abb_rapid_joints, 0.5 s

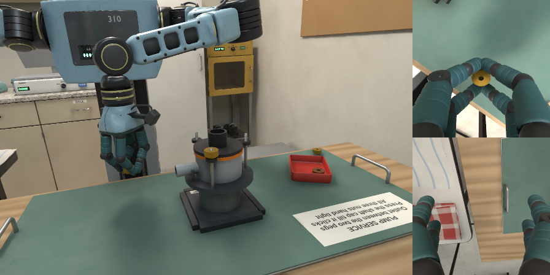R joints 111 54 -102 103 -77 92 138, 470 -235 242, 0 0 -100, 0 100 0, 112, tips 19 -66 131, 19 66 131, -19 66 131, -19 -66 131. L joints 89 28 -102 102 -94 78 37, 437 62 89, 1 0 -100, 79 -61 1, 0, tips 19 5 131, 19 -6 131, -19 -6 131, -19 5 131. Torso joints 746. Base. Camera 966 146 322, -93 15 -33, 17 98 -4
T_ROB_R: MoveAbsJ [111.1,53.9,-101.9,102.9,-76.9,92.4,138.0], vmax, fine, tool0;
T_ROB_R: g_MoveTo 111.7;
T_ROB_R: Set_thumb [18.6,-65.9,131.2];
T_ROB_R: Set_index [18.6,65.7,131.2];
T_ROB_R: Set_middle [-18.6,65.7,131.2];
T_ROB_R: Set_ring [-18.6,-65.7,131.2];
T_ROB_L: MoveAbsJ [89.1,28.3,-101.8,102.2,-94.1,77.8,37.0], vmax, fine, tool0;
T_ROB_L: g_MoveTo 0.0;
T_ROB_L: Set_thumb [18.6,5.2,130.8];
T_ROB_L: Set_index [18.6,-5.5,131.5];
T_ROB_L: Set_middle [-18.6,-5.5,130.6];
T_ROB_L: Set_ring [-18.6,5.5,130.8];
Set_torso [746.3];
Set_base [0.0,0.0,0.0];

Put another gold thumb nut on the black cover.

T_ROB_R: MoveAbsJ [111.2,53.8,-101.9,102.8,-76.8,92.6,138.0], vmax, fine, tool0;
T_ROB_L: MoveAbsJ [97.4,40.9,-97.5,107.8,-85.5,85.9,95.7], vmax, fine, tool0;
T_ROB_L: Set_thumb [18.5,-5.3,125.6];
T_ROB_L: Set_index [18.6,12.1,122.6];
T_ROB_L: Set_middle [-18.6,9.9,122.9];
T_ROB_L: Set_ring [-18.6,-10.0,122.9];
Set_torso [744.8];
Set_base [0.1,-0.1,0.0];
